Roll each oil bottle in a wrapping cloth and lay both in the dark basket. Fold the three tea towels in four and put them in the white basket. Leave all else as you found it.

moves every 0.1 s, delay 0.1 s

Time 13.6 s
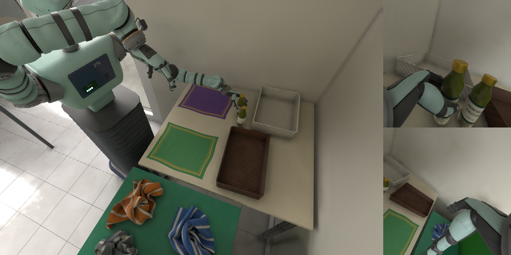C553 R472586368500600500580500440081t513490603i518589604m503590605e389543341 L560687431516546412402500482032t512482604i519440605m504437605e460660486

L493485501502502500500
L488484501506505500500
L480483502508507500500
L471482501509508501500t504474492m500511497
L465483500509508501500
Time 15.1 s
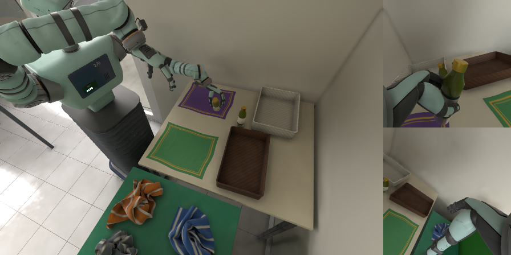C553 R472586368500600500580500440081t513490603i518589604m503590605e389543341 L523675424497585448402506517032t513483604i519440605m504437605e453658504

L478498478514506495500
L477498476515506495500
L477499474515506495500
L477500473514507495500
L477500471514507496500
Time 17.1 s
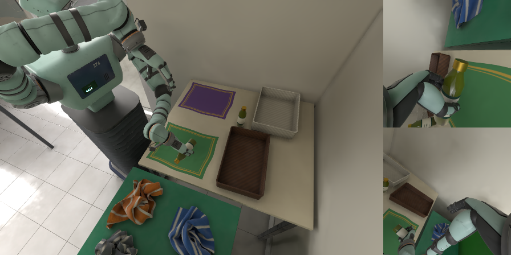C553 R471586367500600500580500440081t513490603i518589604m503590605e389543341 L483687363527589537420500559032t514483604i519440605m504437605e454656435

hold
hold
L500499500
hold
hold
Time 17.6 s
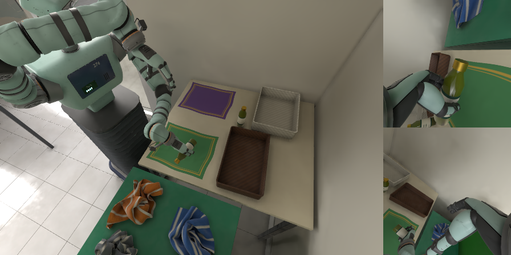C553 R471586367500600500580500440081t513490603i518589604m503590605e389543341 L483688363527589537420500559032t514483604i519440605m504437605e454656435

L499498501
hold
B499500501
B493494510
B482484527
B472474544
B465468554
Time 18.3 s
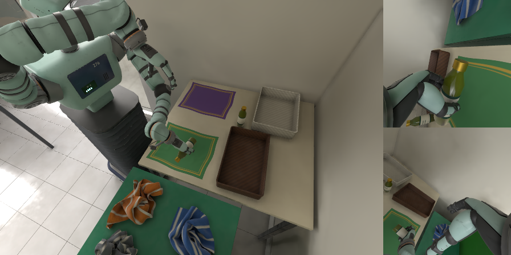C553 R472586371499600500583501444081t513490603i518589604m503590605e388543341 L482689367525589537417499556032t514483604i519440605m504437605e449656439

B463466556
B466470551
B475477539
B487488521
hold
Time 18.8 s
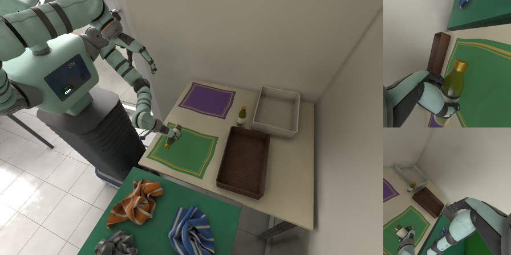C553 R453585388501600500592499460081t513490603i518589604m503590605e381543343 L466687386519589541408501540032t514483604i519440605m504437605e423655450

hold
hold
hold
hold
hold
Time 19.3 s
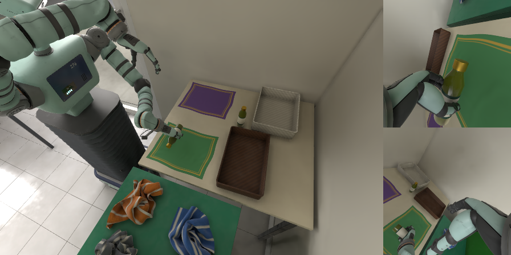C553 R456586389500600500592500461081t513490603i518589604m503590605e381543343 L468688387517589542408500539032t514483604i519440605m504437605e421656451

hold
hold
hold
L499500501
L498509500t501474492i498517496
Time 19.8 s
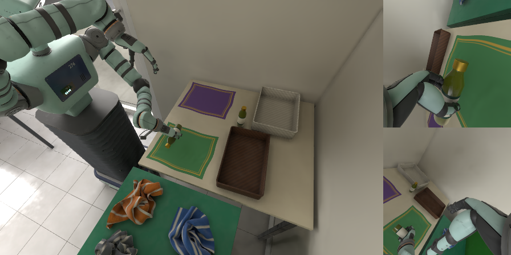C553 R455586388500600500592500461081t513490603i518589604m503590605e381543343 L467688387517589542408500539032t514483604i519440605m504437605e421656450

L499519500
L500522500
L500520500
L500516500
L499512500
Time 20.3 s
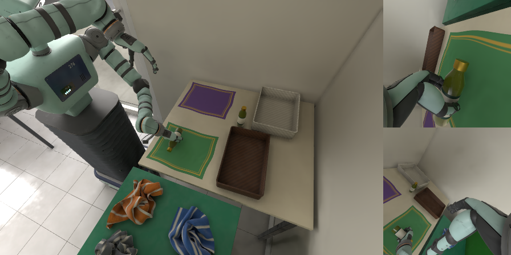C553 R454586388500600500592500461081t513490603i518589604m503590605e381543343 L467698387517589542408500539032t514483604i518439605m503437605e421656451

L499508500
L499505500
L499503500
L499502501
L499502501
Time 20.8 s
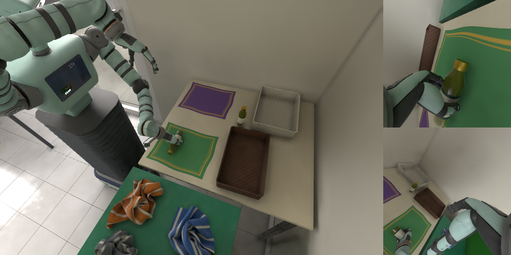C553 R454585389500600500592500461081t513490603i518589604m503590605e381543343 L467703387518589542408500539032t513483604i517440605m503437605e420656450

L499503501
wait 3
Lt501481495i500511497m501507498
L499499501t500493499i500504499m500503499
Lt500501500i500499500m500499500
Lt500501500i500499500m500499500
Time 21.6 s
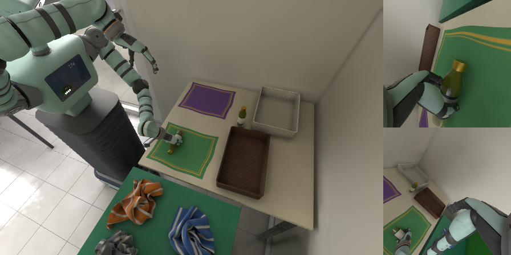C553 R454586389500600500592500461081t513490603i518589604m503590605e381543343 L467704387518589542408500539030t512482604i517441605m504438605e420656450

Lt500501500i500498500m500498500
L499498501t500501500i500497500m500497500
Lt500505500i500493500m500494500
Lt500510500i500488500m500491500
Lt501508500i500491500m500494500
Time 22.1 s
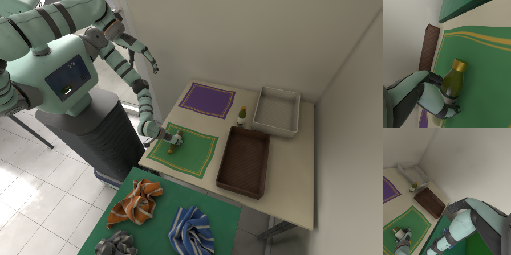C553 R454586388500600500592500461081t513490603i518589604m503590605e381543343 L467704387517589542408500539041t512487604i517435605m504432605e420656450

L499497500
L499492500
L499486501e505497501
L500480502i501500500
L500476502
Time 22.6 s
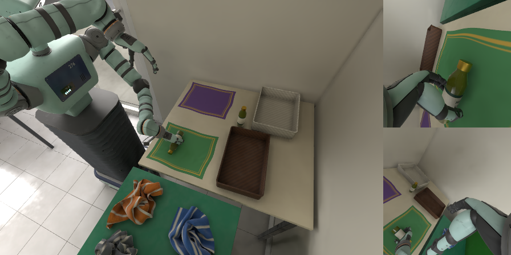C553 R454586388500600500592500461081t513490603i518589604m503590605e381543343 L467700387518589542408500539053t513493604i517428605m503428605e421656451

L500478502
L500483502500500500500
L498490504496501502500
L497495508491503504500
L495498513489504505500
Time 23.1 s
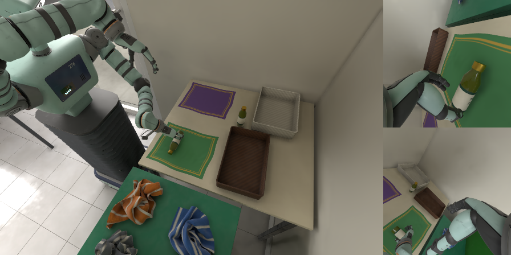C553 R454586388500600500592500461081t513490603i518589604m503590605e381543343 L467692388516592537408500540053t513494604i518428605m504428605e422657453

L493499518489504506500
L490499522489503506500e499507536
L488498525489503505500
L486498528489503505500
L484499530490503506500
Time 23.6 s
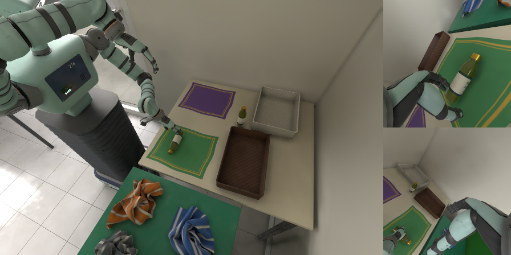C553 R454586389500600500592500461081t513490603i518589604m503590605e381543343 L462692399508598516412500547053t513494604i518428605m503428605e421661472

L483500533490504506500
L483500532490504505500
L489500520494502503500
hold
L500499500
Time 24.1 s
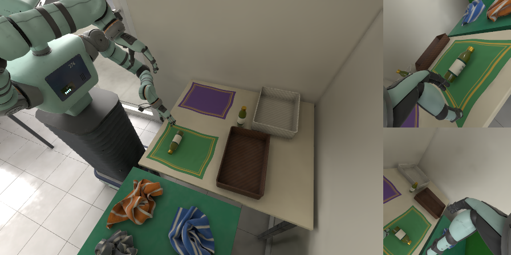C553 R454585389500600500592500461081t513490603i518589604m503590605e381543343 L455692413500600500414500552053t513494604i518428605m504428605e415663495

hold
hold
hold
L498498500
hold
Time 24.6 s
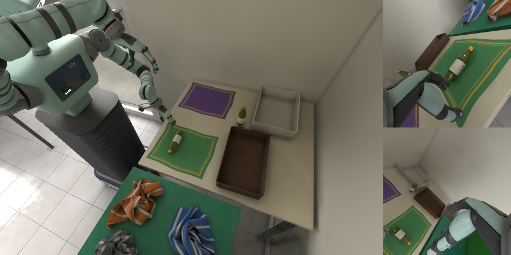C553 R454586389500600500592500461081t513490603i518589604m503590605e381543343 L455692413500600500414500551053t513494604i518428605m504428605e415663495

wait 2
R499499500
R499502503503500500500
R499507507508499501500e504507495
R500513512513499503500e506510493 Le503498501
R500518517519500504500e508514490
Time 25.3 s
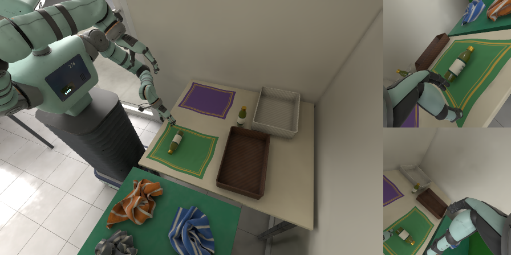C553 R455587391499600505592503462081t513490603i518589604m503590605e381545342 L455692413500600500414500551053t513494604i518428605m504428605e415663495

R500521524526500505500e510519487
R498522531533502507500e512524485
R496520537539505510500e513530482
R494517542545509514500e516538482
R493514545552513520500e516546481
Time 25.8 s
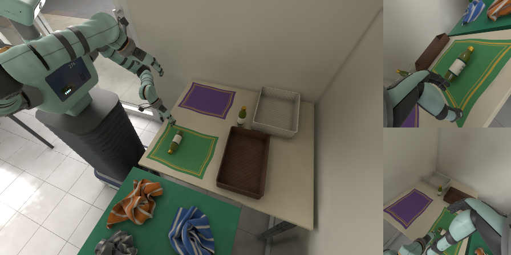C553 R455598407490583555589532468081t513490603i518589604m503590605e387555335 L455692413500600500414500551053t513494604i518428605m504428605e415662495

R494509546558518527500e518553485
R496503544562522536500e517562488
R499498536566524547500e514573490
R506497521568526556500e510582495 L498498500
R515500503570527563500
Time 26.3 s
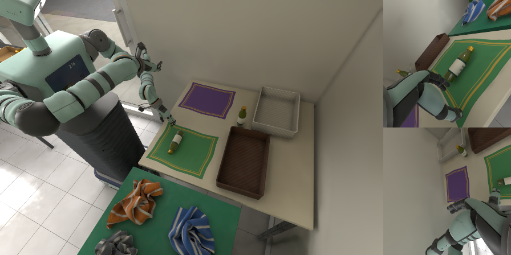C553 R454600433503483599544589514081t513490603i518589604m503590605e395585329 L455692412500600500414500551053t513494604i518428605m504428605e415662495

R523510483571526567500
R528525465572526569500e484588507
R528542452572527568500e476582510
R522557444569528564500e470572512
R512568441564530558500e468561512
